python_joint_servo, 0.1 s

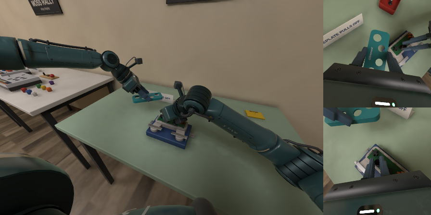R joints 69 9 -65 104 -131 81 37, 467 118 83, 44 50 -75, 73 -68 -3, 15. L joints -41 127 36 98 141 -44 139, 528 237 135, 35 -52 -78, -83 -55 0, 56. Torso joints 246. Base. Head 18 35. Camera 113 27 390, 77 25 -58, 31 -95 0
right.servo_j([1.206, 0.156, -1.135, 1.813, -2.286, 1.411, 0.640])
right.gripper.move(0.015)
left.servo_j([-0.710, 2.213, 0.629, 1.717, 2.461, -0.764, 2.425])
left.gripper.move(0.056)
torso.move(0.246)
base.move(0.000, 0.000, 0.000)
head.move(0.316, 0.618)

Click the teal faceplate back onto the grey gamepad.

right.gripper.move(0.028)
left.gripper.move(0.047)
